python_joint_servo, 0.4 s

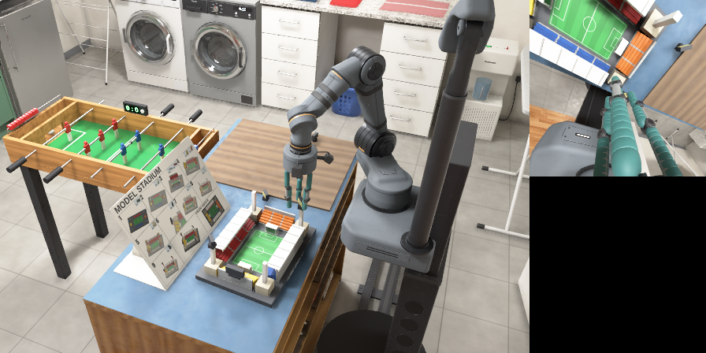R joints 59 -110 9 120 -15 58 -37, 319 89 153, 0 1 -100, 95 -30 0, 40. Torso joints 756. Base. Camera -65 1269 1173, 31 -74 -60, -92 -39 1
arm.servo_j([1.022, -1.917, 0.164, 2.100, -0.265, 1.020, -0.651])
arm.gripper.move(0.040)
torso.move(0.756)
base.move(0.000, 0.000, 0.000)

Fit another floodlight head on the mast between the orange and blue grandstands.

arm.servo_j([1.025, -1.919, 0.174, 2.107, -0.258, 0.999, -0.646])
arm.gripper.move(0.030)
